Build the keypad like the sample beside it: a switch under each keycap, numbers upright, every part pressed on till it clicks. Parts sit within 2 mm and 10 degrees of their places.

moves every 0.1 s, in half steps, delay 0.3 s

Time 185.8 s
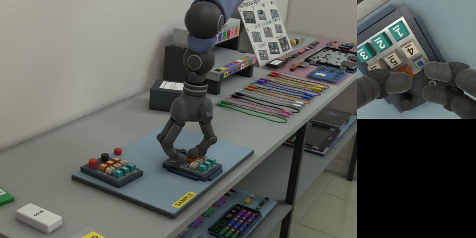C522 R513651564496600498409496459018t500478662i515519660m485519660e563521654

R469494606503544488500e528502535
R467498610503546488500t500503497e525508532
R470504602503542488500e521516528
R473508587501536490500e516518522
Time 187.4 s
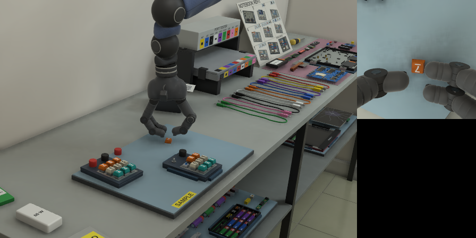C522 R502656605511599498402511515017t500480659i515519660m485519660e572527666

hold
hold
Rt500505500i500495500m500495500
hold
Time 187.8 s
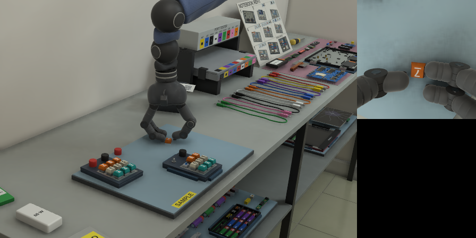C522 R502658605511599498402512514017t500480659i515519660m485519660e572529666

Ri500495500m500495500
Rt500504500i500495500m500495500
Rt500499499i500500499m500495500
Ri500500499m500495500
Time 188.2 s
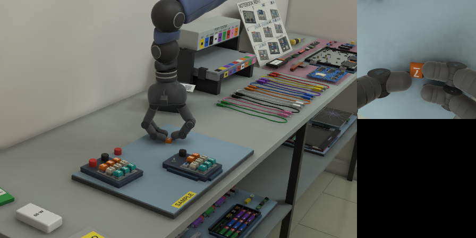C522 R502658605511599498402512514009t500483659i515515661m485515660e572528666

Rm500495500
Rt500502499i500498499m500500499
Rt500504499i500496499m500500499
Rt500503500i500497500m500498500
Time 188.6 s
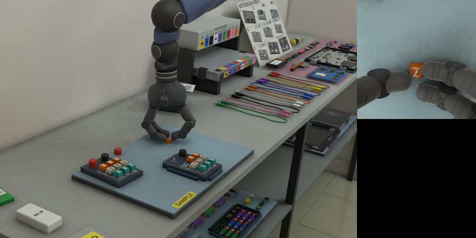C522 R502658605511599498402512514007t500483658i515515660m485509660e572529666

Rt500501499i500499499m500498500
Rt500503498i500497498m500497499
R502480496500498500500
R501442492500496502500t500504498i500496498m500498499
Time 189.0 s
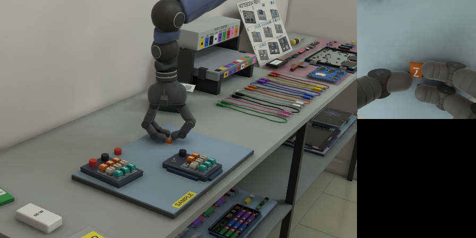C522 R502658605511599498402511514005t500484659i515515661m485508660e572528666

R505430473500482502500e499452490
R512452444500462500500
R521480411502440498500i500495498
R523490389502424498500e451474435
